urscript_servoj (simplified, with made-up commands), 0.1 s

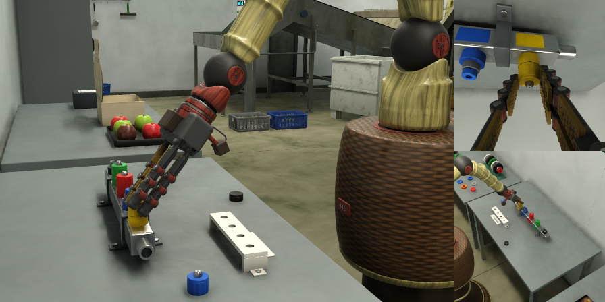R joints -15 5 61 79 0 -6 1, 700 179 929, 62 17 -76, -25 97 1, 32. Torso joints 255. Camera 788 1126 1242, -25 -94 -23, -97 26 0
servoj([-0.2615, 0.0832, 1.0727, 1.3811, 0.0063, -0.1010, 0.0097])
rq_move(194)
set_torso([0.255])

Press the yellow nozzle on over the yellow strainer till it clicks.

servoj([-0.2620, 0.0806, 1.0705, 1.3826, 0.0105, -0.0963, 0.0055])
rq_move(155)
